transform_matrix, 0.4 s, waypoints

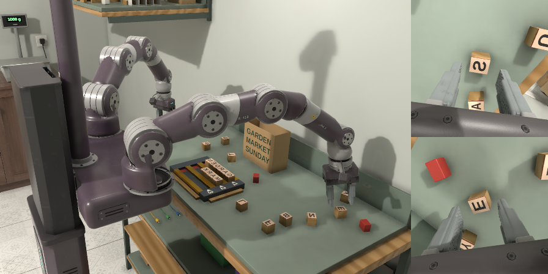R 633 -342 878, 14 -10 -99, -82 55 -17, 52. L 447 519 875, 0 -1 -100, -35 94 -1, 52. Base. Camera -261 -966 1526, 49 78 -40, 85 -53 2
right matrix: -0.554 -0.821 0.139 0.633 -0.832 0.545 -0.098 -0.342 0.005 -0.170 -0.985 0.878; gripper: 0.052
left matrix: -0.938 -0.346 0.001 0.447 -0.346 0.938 -0.009 0.519 0.002 -0.009 -1.000 0.875; gripper: 0.052
base: 0.000 0.000 0.000

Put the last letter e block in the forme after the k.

right matrix: -0.547 -0.824 0.147 0.636 -0.837 0.539 -0.095 -0.347 -0.001 -0.175 -0.985 0.843
left matrix: -0.939 -0.345 0.001 0.448 -0.345 0.939 -0.009 0.518 0.002 -0.009 -1.000 0.876
